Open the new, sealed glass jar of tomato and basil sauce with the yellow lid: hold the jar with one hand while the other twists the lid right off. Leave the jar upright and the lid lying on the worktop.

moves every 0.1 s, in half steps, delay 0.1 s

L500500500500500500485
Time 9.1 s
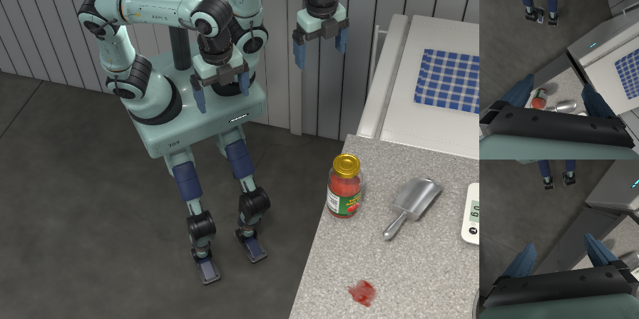C550 R477753504500600500590500543094e414714539 L532747527500600500590500543094e496711589

R503502500503504497500 L500502497500504500500
R508508497506508494500 L501502493500512500500
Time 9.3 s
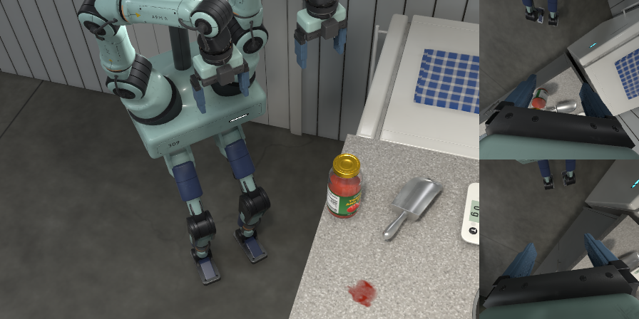C550 R477753503500600500590500543094e414714539 L532747527500600500590500543079e496711589

R517514494514518489500 L504506484500524497500
R525522491520526483500 L507508476500536497500
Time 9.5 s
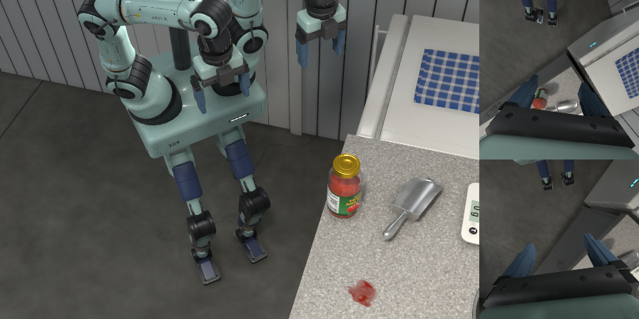C550 R477754503501600501591498541094e414714539 L532747527500600500591500541079e496711589

R531528488525534477500 L508512472500544494500
R534530486528538474500 L510512467500548494500
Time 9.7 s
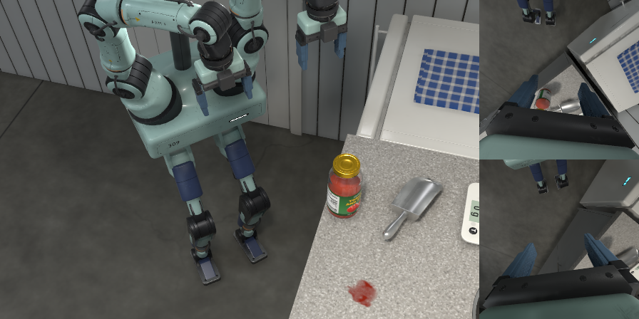C550 R479756503506600506593493535094e414715538 L533748525501600500595499532079e497711588

R535530487529538473500 L510514467500550494500
R537530486529538473500 L508512466500552494500
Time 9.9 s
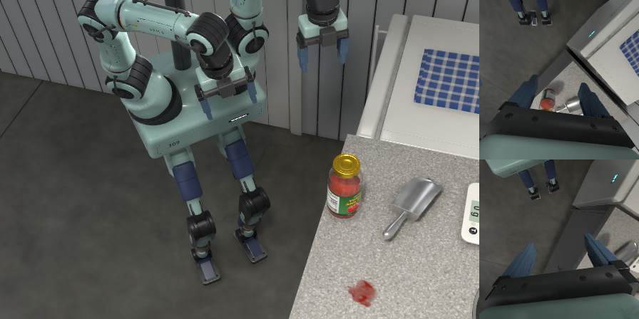C550 R482758502513598512595484525094e414715537 L534749523503600500598498520079e498712587

R537530486531538474500 L508512466501552496500
R538530484531540474500 L508512466501552496500
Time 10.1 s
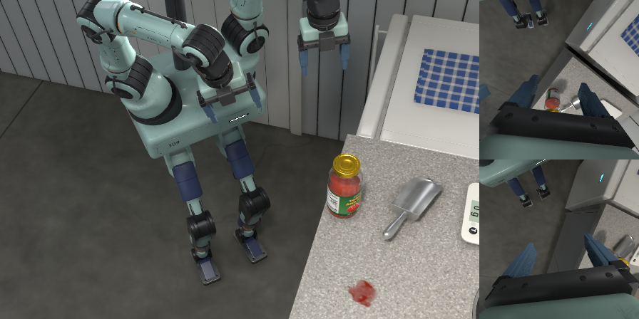C550 R484760501521596518596476514094e414716536 L534750521504600500600496507079e499712585

R538530484531540474500 L510514465499552496500
R538528484529540473500 L510514465499552496500
